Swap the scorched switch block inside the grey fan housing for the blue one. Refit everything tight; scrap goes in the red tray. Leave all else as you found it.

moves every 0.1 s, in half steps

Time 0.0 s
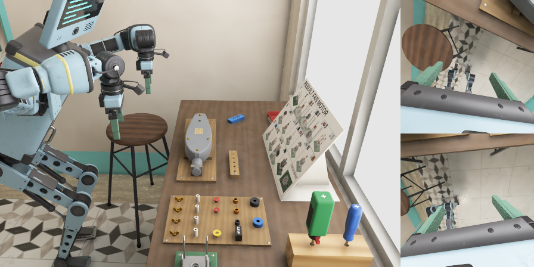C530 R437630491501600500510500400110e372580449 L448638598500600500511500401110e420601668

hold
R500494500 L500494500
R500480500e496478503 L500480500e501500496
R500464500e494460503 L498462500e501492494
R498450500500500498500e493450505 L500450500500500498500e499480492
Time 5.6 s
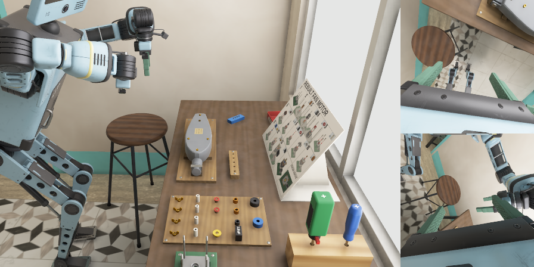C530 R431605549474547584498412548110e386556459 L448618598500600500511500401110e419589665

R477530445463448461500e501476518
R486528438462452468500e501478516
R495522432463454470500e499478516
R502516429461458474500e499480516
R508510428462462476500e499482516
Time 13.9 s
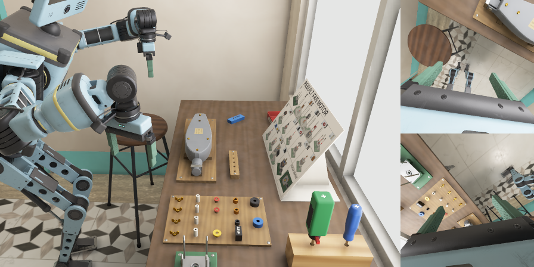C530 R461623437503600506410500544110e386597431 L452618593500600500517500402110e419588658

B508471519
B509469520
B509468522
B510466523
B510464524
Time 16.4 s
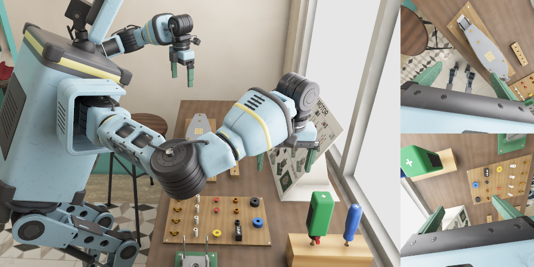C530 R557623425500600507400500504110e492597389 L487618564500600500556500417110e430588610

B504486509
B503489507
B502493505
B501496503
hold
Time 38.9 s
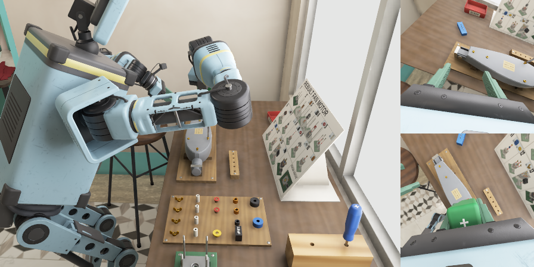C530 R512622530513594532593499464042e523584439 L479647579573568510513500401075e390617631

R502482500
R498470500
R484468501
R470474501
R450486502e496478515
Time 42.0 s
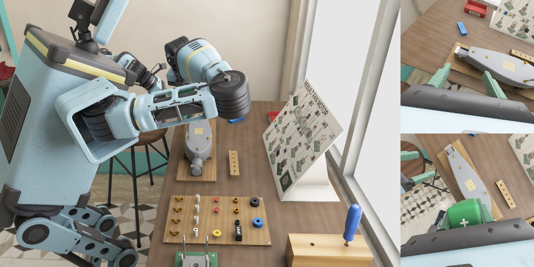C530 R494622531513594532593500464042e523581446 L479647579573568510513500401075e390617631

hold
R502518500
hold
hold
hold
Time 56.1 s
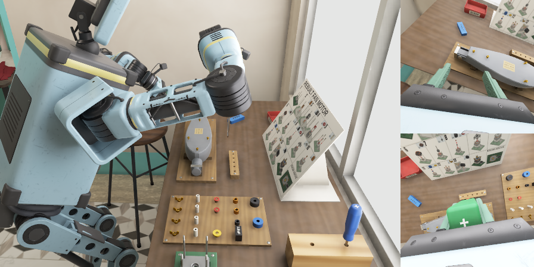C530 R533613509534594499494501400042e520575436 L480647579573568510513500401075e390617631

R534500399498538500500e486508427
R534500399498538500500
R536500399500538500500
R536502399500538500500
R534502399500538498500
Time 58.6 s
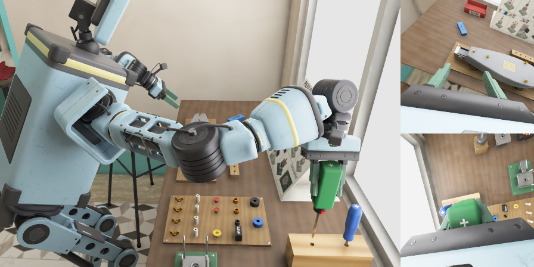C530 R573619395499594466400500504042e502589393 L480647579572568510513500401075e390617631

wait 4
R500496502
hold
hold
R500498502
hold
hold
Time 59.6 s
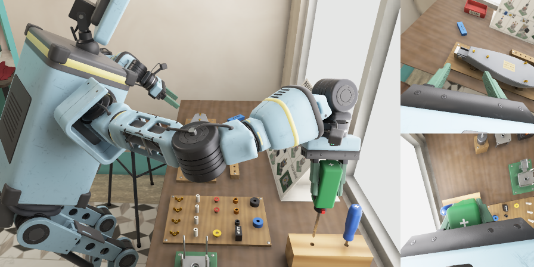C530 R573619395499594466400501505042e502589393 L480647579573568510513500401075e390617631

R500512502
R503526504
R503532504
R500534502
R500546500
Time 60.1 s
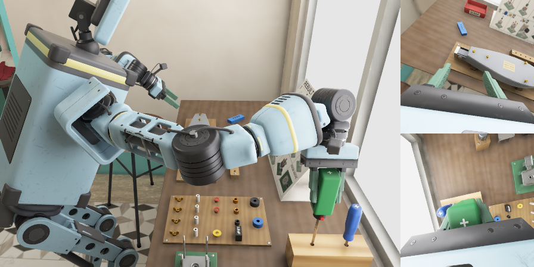C530 R573626395499594466400501505042e502591392 L480647579572568510513500401075e390617631

R498562500
R498564500
R498554500
R500534502
R500518500
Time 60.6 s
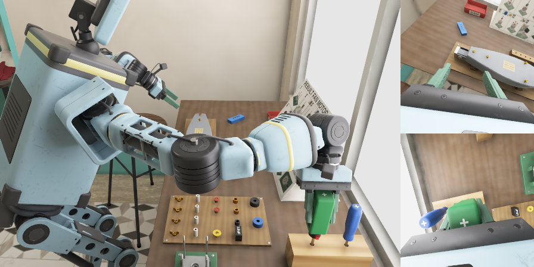C530 R573640396499594466400501505042e501595390 L480647579572568510513500401075e390617631

hold
hold
hold
hold
R500500500500500502533
hold
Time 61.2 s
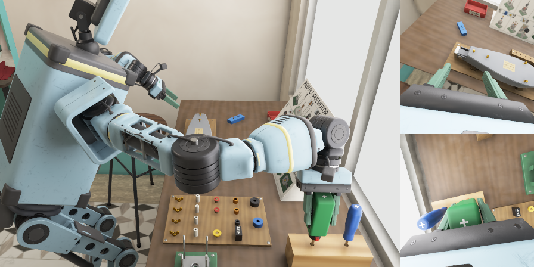C530 R574641395499594466400500505055e501595390 L480647579573568510513500401075e390617631

R498500500500500500500
hold
R500500500
hold
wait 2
R500486500 L496498499499496504500
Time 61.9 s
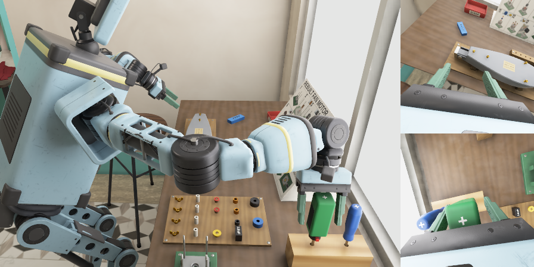C530 R573641395499594466400501505075e501595390 L480647579573568510513500401075e390617631

R500470500 L489496496499492508500
R502452500 L485492492498488514500
R500440500 L480490491497484519500
R500426502e506476511 L476490490495480521500
R499422506500500500460e508472513 L472490488494478523500
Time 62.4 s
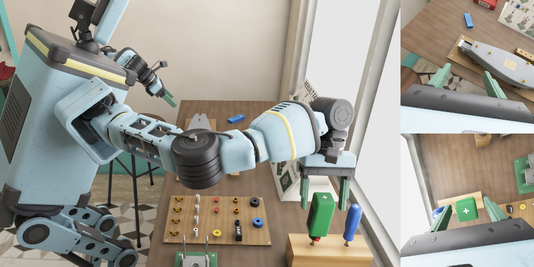C530 R573628396499594466400501504075e502592392 L475645577561578516526500403075e397614630

R492438540504502499460e510476514 L471486486492478526500
R484464578510504500460 L471486484492478526500
R478488601510504500467 L471486484490478526500e536476486
R473506606508504501500 L469486485490478524500e529464489
R467516607508504501500 L469486483488476524500e525456492
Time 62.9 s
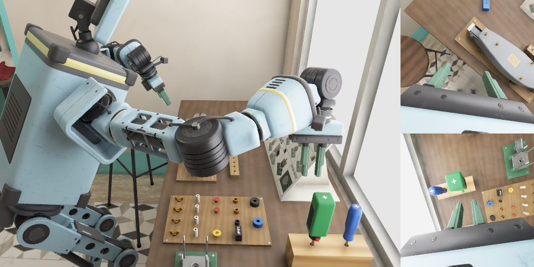C530 R569619415499596473400501507020e504587395 L467641573538591519545500411075e407607626

R462522604510504500500 L471486483488476524500e519456495
R458524600510504498500 L471484483485478523500e512456496
R451526599508504499500 L471484483485478521500e506454497
R447528594508504501500 L471486483485478521500e502460500
R442528593508502501500 L473484482483478521500e500460498
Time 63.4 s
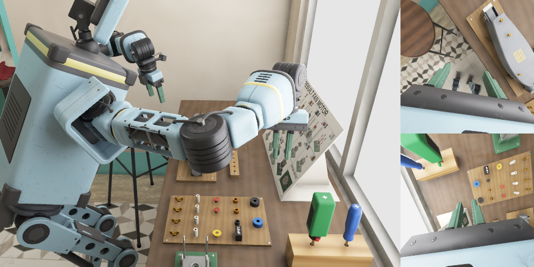C530 R557625442499598480401501511020e506587398 L459637568515598512563500423075e411595625

R438532589508502501500 L475486482483478519500e496468501
R435530588508504499500 L477486484484482515500e494480501
R432532582508504499500 L482490487488486512500e498496500
R430532582508504501500 L487492492491490510500e498498500
R430536578508502501500 L493498495
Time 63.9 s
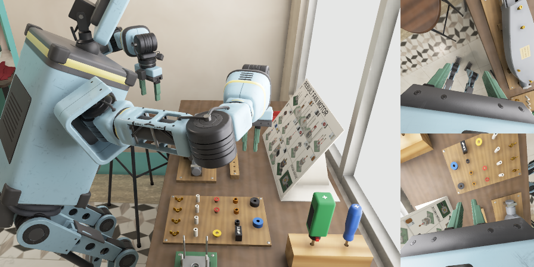C530 R539633465499599486401501513020e509587402 L454634564500600501574500433075e410591625

R430536578508502499500 L500500500498498500500
R428536577508504499500 L500502500
R428534577508504501500
R428536577508502501500e524490549
R429536576508502499500
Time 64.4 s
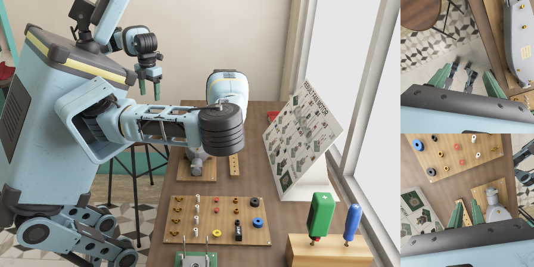C530 R520643486499600493401500516020e515586413 L453634564500600500575500434075e409591626

R432536578508504499500
R435538576508504501500
R448534565508502499500
R460526555506502499500
R474518539e509496545
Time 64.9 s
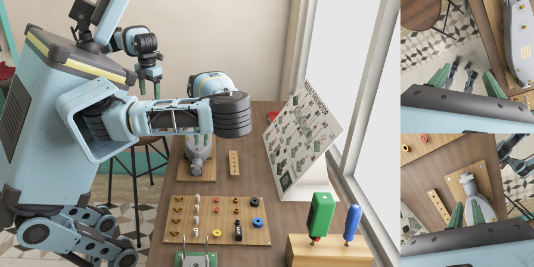C530 R504652505500600499402500518020e522587431 L454634564500600500575500434075e409591626

R482512525502500500500e507498527
R492506513e504500510
R499502504502500500500
hold
hold
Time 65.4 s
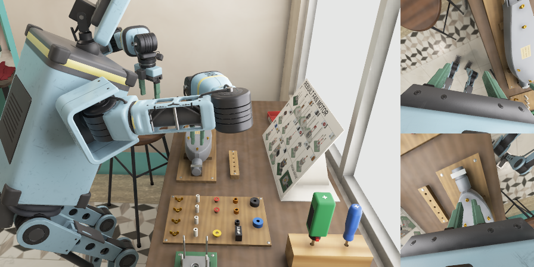C530 R502654508500600500402500519020e522586435 L454634564500600500575500434075e409591626

hold
R500516498
R498532498
R498530498
R500518500
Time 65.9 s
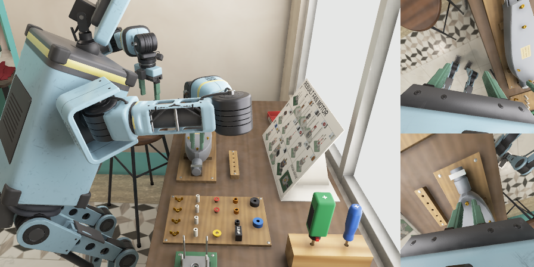C530 R501658508500600500402500519020e523589435 L454634564500600500575500434075e409591626

R500508500
R500504500
hold
R500500500500500500480
hold
hold
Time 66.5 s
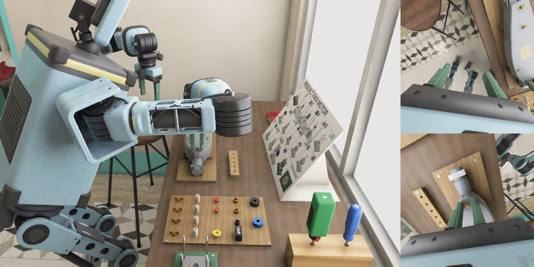C530 R501660508500600500402500519020e523590435 L453634564500600500575500434075e409591626

hold
hold
hold
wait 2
R500496500500484500500
R500492500500470502500
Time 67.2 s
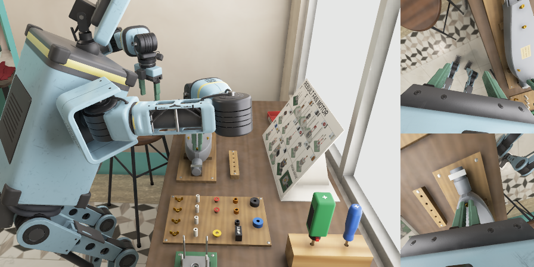C530 R501659508500600500401500514008e523590435 L453634564500600500575500434075e409591626

R500486500500464502500
R500480500500466500500
R500470500500478500500e496480501
R504460499
R517454493500502500500
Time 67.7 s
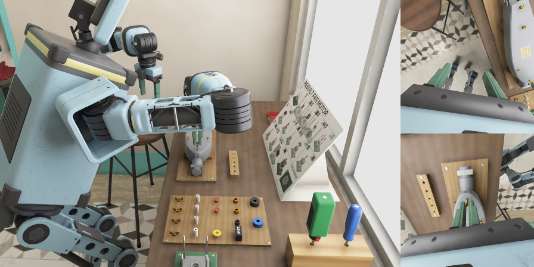C530 R502652508500600500400500491008e522586434 L454634564500600500575500434075e409591626

R534458486500506500500 L500500500
R557480476500508500500
R574506470498510500500
R578530469498510500500
R574544472500508500500
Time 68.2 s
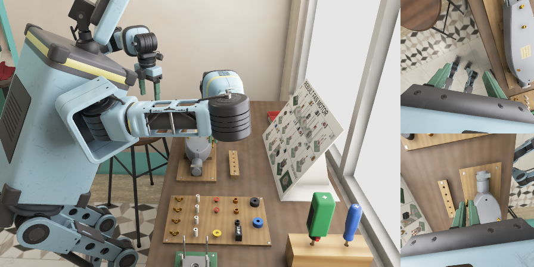C530 R517650502499600500400499498008e520587425 L454634564500600500575500434075e409591626

R568554473500506500500e496522476
R563556473500506498500e497516484
R551552479500506498500
R538544486
R525532490502504500500
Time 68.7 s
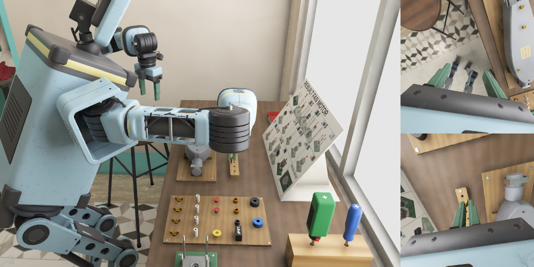C530 R533663496500600500400500503008e520593421 L454634564500600500575500434075e409591626

R515522493
R508512497
hold
hold
hold
R500504500
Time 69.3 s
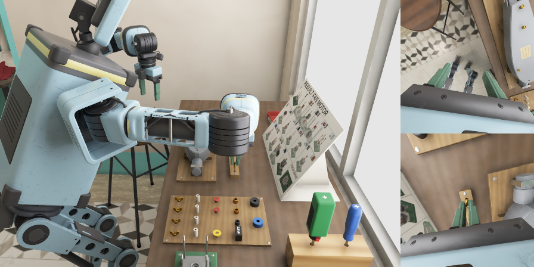C530 R535667495500600501400500505008e520594421 L454634564500600500575500434075e410591626

R502510500
R502514500498500500500
R500514502
R498516502
R498518500
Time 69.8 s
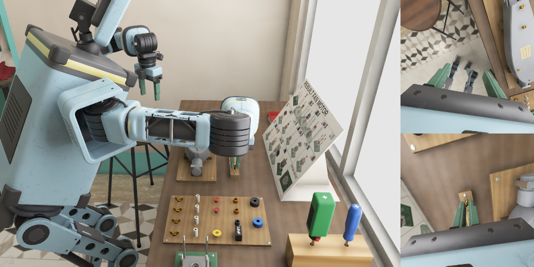C530 R535671495500600500400500505008e520596422 L454634564500600500575500434075e410591626

R500516500
R500510500
R500504500
R500502500
hold
R500500500
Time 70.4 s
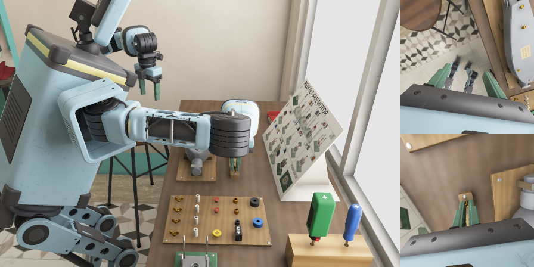C530 R535673495500600500400500505008e520597422 L453634564500600500575500434075e410591626

R500500500500500500512
hold
hold
hold
hold
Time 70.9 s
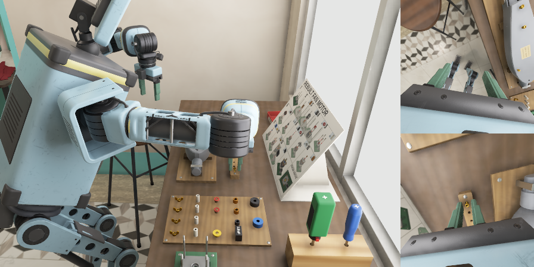C530 R535673495500600500400500505020e520597422 L454634564500600500575500434075e410591626

hold
hold
R500488500
R498474502
R495462507500502498500
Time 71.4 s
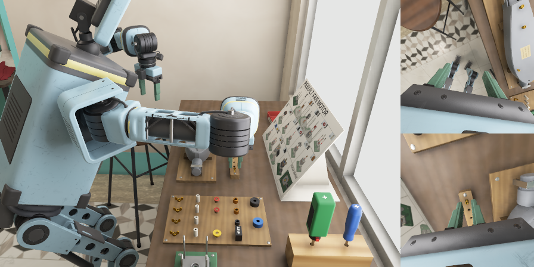C530 R535669495500600500400500505020e520596422 L454634564500600500575500434075e410591626

R490454514500504500500
R477448532500506500500
R466448550500506500500e510468539
R455454562500508500500
R453462569500508500500
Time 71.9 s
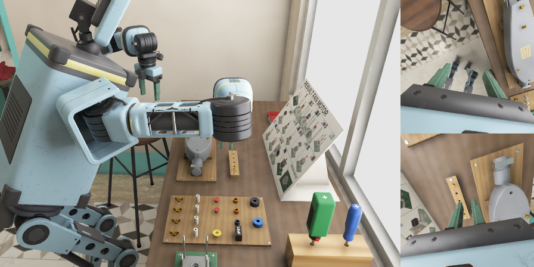C530 R526656507500600500401500511020e522589429 L453634564500600500575500434075e410591626

R451474569500506500500
R451482571500506500500
R452492567500506500500
R455502562500508500500
R467514546500506500500
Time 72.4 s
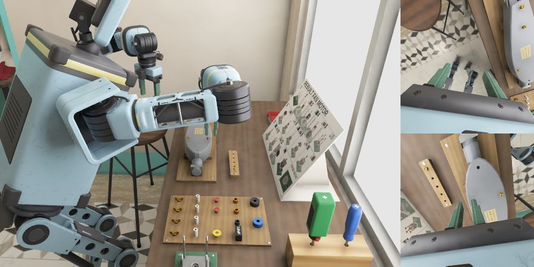C530 R513653524500600500401500517020e524587447 L453634564500600500575500434075e410591626

R478524528500504500500e500504536
R490526512
R497524505
R500518500
R502510500
